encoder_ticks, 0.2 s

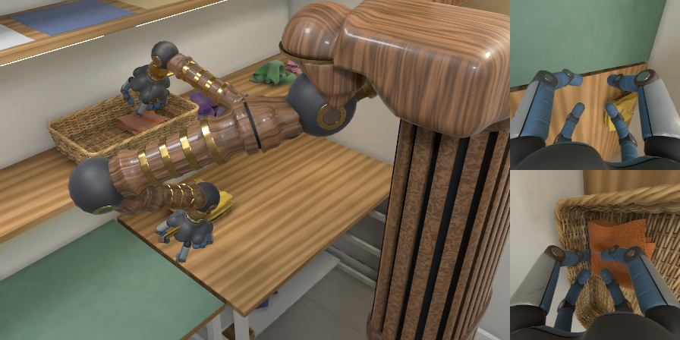R joints -38 52 24 66 -30 -75 -121, 949 97 469, 65 0 -76, -54 71 -46, 39, tips 0 -29 179, 29 0 179, 0 29 179, -29 0 179. L joints 55 77 -139 117 14 -57 -34, 583 259 168, 50 0 -86, 61 71 35, 70, tips 0 44 179, 45 0 179, 0 -45 179, -45 0 179. Torso joints 581. Base. Camera -402 919 1196, 59 -59 -55, -72 -69 -3
1610,2640,2316,2801,1706,1195,674,39,0,-29,179,29,0,179,0,29,179,-29,0,179,2675,2921,469,3375,2203,1403,1656,70,0,44,179,45,0,179,0,-45,179,-45,0,179,581,0,0,2048

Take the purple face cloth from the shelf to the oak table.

1591,2605,2307,2885,1705,1180,670,39,0,-29,179,29,0,179,0,30,179,-29,0,179,2675,2921,469,3375,2203,1403,1656,70,0,44,179,45,0,179,0,-45,179,-45,0,179,581,0,0,2048
